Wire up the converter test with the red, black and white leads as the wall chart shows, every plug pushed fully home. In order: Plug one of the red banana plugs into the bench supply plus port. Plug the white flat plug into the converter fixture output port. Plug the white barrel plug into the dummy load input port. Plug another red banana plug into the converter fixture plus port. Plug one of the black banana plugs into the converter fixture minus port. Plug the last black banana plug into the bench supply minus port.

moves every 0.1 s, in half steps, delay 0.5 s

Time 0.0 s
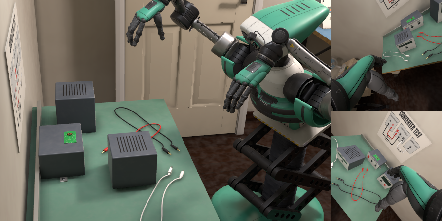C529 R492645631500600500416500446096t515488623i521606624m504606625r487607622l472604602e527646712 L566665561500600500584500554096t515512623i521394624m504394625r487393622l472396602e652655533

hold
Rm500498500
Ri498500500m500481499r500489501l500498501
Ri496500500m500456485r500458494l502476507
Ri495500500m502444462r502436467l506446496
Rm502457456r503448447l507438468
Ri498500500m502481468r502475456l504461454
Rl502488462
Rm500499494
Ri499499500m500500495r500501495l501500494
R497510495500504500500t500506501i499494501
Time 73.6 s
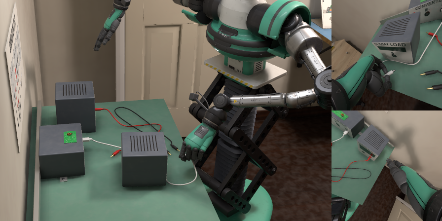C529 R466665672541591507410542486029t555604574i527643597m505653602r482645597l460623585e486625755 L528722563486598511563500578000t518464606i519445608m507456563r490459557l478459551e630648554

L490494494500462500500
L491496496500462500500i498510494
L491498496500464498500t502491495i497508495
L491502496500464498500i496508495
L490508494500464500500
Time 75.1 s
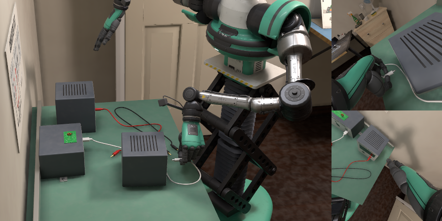C529 R466665672541591507410542486029t555604574i527643597m505653602r482645597l460623585e486624755 L522723560483599497483500599000t519465606i520445608m507455562r490457556l478459551e607661557

L494500499
L488500501
L484500500
L484500500
L486500501
L488500501
L487500499
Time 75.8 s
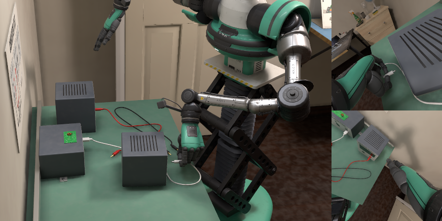C529 R466665672541591507410542486029t555604574i527643597m505653602r482645597l460623585e486625755 L522724560483599497481500598000t519465606i520445608m507455562r490457556l478459551e605662558

L489500499
L489498499501500498500
L489496499
L489498499501500496500
L489498499501500496500
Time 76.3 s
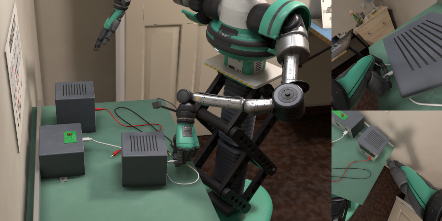C529 R466665672541591507410542486029t555604574i527643597m505653602r482645597l460623585e486625755 L518725560484599497481500598000t519465606i520445608m507455562r490457556l478459551e602663559

L489498499
hold
hold
hold
hold
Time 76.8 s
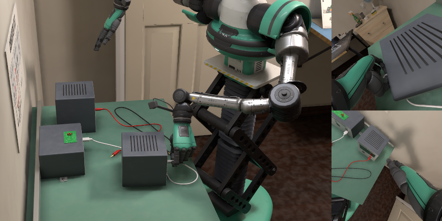C529 R466664672541591507410542486029t555604574i527643597m505653602r482645597l460623585e486625755 L516725560486599498481500598000t517465606i520445608m507455562r490457556l478459551e599663559

hold
L494498501501498496500t504490495i501511493m500500501
L495498503502496493500t505483490i503516488r500500501l500500501
L491498504501496496500t505479487i504520484
L486498501
L484500500t505478487r500500499
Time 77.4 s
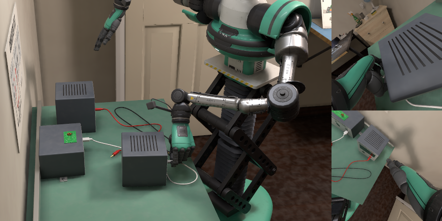C529 R466664672541591507410542486029t555604574i527643597m505653602r482645597l460623585e486625755 L515725560487599498481500598000t517465606i520445608m507455562r490457556l478459551e598663560

L481502498l500500499
L478500495
L478498493
L480494495t505479486i505521484
L484494496
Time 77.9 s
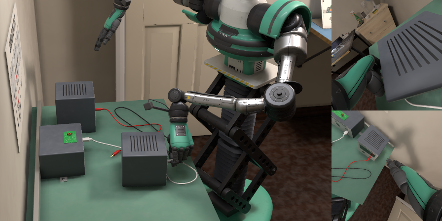C529 R466664672541591507410542486029t555604574i527643597m505653602r482645597l460623585e486625755 L515725560491600498479500598000t517464606i519445608m507455563r490457557l478459551e596664560

L485494499
L484494502
L484496504
L484498504
L492498502
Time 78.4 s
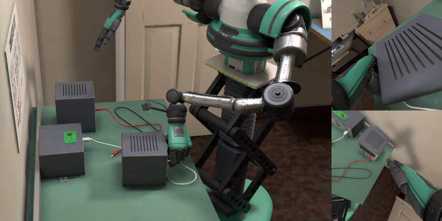C529 R466664672541591507410542486029t555604574i527643597m505653602r482645597l460623585e486625755 L513725560491600498479500598000t515463606i519445609m507455563r490457556l478459551e594664561

L498498499
L498498499
hold
hold
L498498500t505484490i504517488
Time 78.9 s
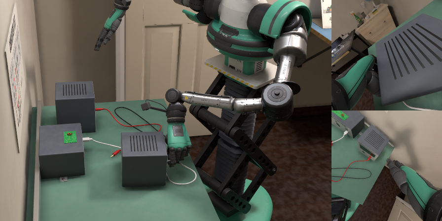C529 R466664672541591507410542486029t555604574i527643597m505653602r482645597l460623585e486624755 L513725560490600498479500598000t514463606i519445609m507455563r490457556l478459551e594664561

Lt501494497i501506497
L498500500t500501500i500499500
L500500500t500501500
Lt500502500i500498500
L502500501t500503500i500498500
L509482502t500506500i499493499m500501502r500501501l500501501e504488491
L515464502t502508500i499490498m500501505r500503503
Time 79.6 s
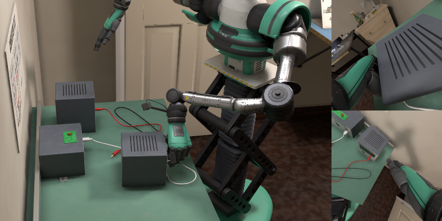C529 R466664672541591507410542486029t555604574i527643597m505653602r482645597l460623585e486625755 L513724560490599498479500598000t515463606i519445609m507455563r490457556l478459551e595664561

L523458502t502504501i499493499m500502507r500502506l500501504
L530460505i500498500m500501507l501501504
L536450503t502499500m500500506r500500503l501501506
L536434503t501499500i500501500r500500502
L534422504r500500502l501501504
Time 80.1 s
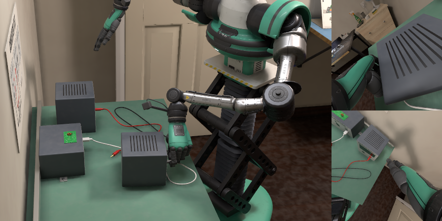C529 R466665672541591507410542486029t555604574i527643597m505653602r482645597l460623585e486625755 L514723560490599498479500598005t514468606i518441609m507455564r490457556l478459551e595663560

L532414504r500500502l501500502e518466483
L530410503r500500502e513446478
L528410503r500500502l500500501e510422473
L528424503501500498500r500500502e513420476
L530442503e517436485
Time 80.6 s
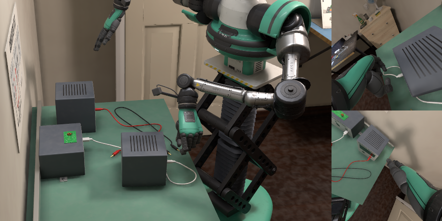C529 R466665672541591507410542486029t555604574i527643597m505653602r482645597l460623585e486625755 L522710561490599498479500598011t517471606i518435608m507456573r490460562l478461557e603658556

L528466503e519462493
L526486504e520482497
L517496502
hold
hold
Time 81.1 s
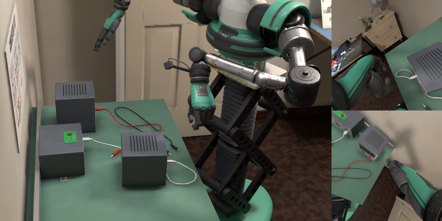C529 R466665672541591507410542486029t555604574i527643597m505653602r482645597l460623585e486625755 L530687561490599498479500598010t517471607i517435608m507456574r490460565l479461560e607643550

hold
B501502499
B502507495
B503516490
B505524486
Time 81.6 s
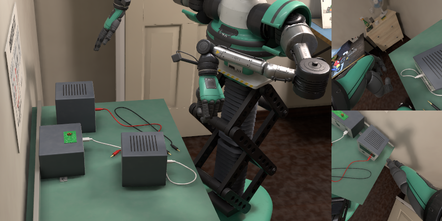C529 R466664672541591507410542486029t555604574i527643597m505653602r482645597l460623585e486624755 L536682562490600498479500598010t517471607i517435608m507456574r490460566l479461560e612638549

B507532481
B509540476
B511547472
B513552468
B514557465
